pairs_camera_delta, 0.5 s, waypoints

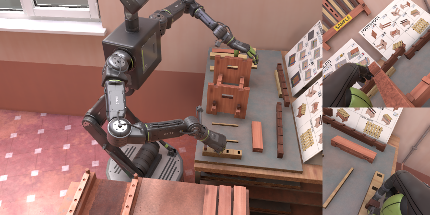R 249 178 1493, 10 54 83, 98 9 -18, 1, tips 15 36 125, 16 59 125, 6 44 71, -10 40 63, -21 39 57. L 464 -245 1841, 33 81 48, -81 -2 59, 96, tips 15 12 123, 21 -105 124, 4 -107 126, -12 -107 121, -28 -105 102. Base. Camera 1972, -4 -76 -65

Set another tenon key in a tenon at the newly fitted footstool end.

R: position x=-2 y=-30 z=-25 grip=-1 thumb thumb_x=+1 thumb_y=+10 thumb_z=-3 index index_x=+1 index_y=-9 index_z=-3 middle middle_x=+0 middle_y=+0 middle_z=-5 ring ring_x=+0 ring_y=+1 ring_z=-5 little little_x=+0 little_y=+1 little_z=-4 | L: position x=+0 y=+0 z=+0 thumb thumb_x=+0 thumb_y=+0 thumb_z=+0 index index_x=+0 index_y=+1 index_z=+0 ring ring_x=+0 ring_y=+1 ring_z=+0 little little_x=+0 little_y=+0 little_z=+0 | base forward=+0 left=+0 turn_left=+0.0
